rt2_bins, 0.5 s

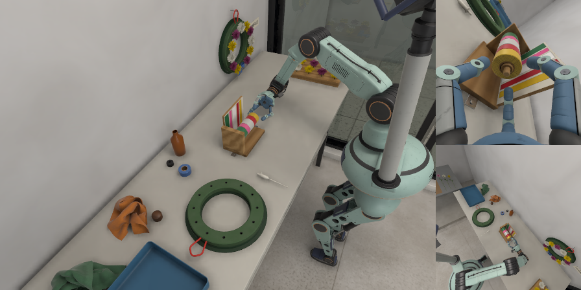R 493 49 949, 3 100 -8, 91 1 42, 64, tips 0 -40 146, 35 20 146, -35 20 146. Base. Camera 11 1026 1805, 43 -57 -69, -85 -53 -9

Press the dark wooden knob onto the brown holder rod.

0 115 120 199 78 117 142 149 128 127 129 130 130 129 126 129 129 128 128 128
